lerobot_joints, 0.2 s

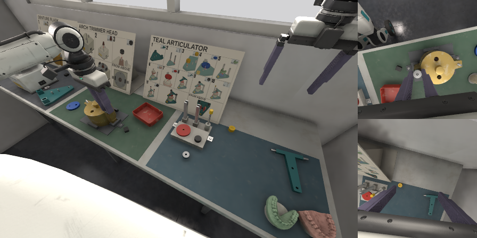R joints 110 14 -99 46 -73 100 -149, 600 -161 227, 0 0 -100, 0 -100 0, 128. L joints 75 80 -69 104 89 -97 -165, 402 441 91, 0 0 -100, 17 99 0, 25. Torso joints 302. Base. Camera 143 28 469, 62 24 -75, 36 -93 0
{"right_j1.pos": 109.7, "right_j2.pos": 14.2, "right_j3.pos": -99.2, "right_j4.pos": 45.6, "right_j5.pos": -73.3, "right_j6.pos": 100.3, "right_j7.pos": -148.6, "right_grip.pos": 100, "left_j1.pos": 75.1, "left_j2.pos": 79.8, "left_j3.pos": -69.0, "left_j4.pos": 104.4, "left_j5.pos": 88.9, "left_j6.pos": -97.0, "left_j7.pos": -165.5, "left_grip.pos": 20, "t1.pos": 302.0, "forward.pos": 0.0, "left.pos": 0.0, "turn_left.pos": 0.0}

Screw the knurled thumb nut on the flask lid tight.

{"right_j1.pos": 109.7, "right_j2.pos": 14.2, "right_j3.pos": -99.2, "right_j4.pos": 45.5, "right_j5.pos": -73.3, "right_j6.pos": 100.3, "right_j7.pos": -148.6, "right_grip.pos": 100, "left_j1.pos": 75.1, "left_j2.pos": 79.6, "left_j3.pos": -68.9, "left_j4.pos": 104.4, "left_j5.pos": 88.9, "left_j6.pos": -97.0, "left_j7.pos": -164.8, "left_grip.pos": 28, "t1.pos": 302.0, "forward.pos": 0.0, "left.pos": 0.0, "turn_left.pos": 0.0}
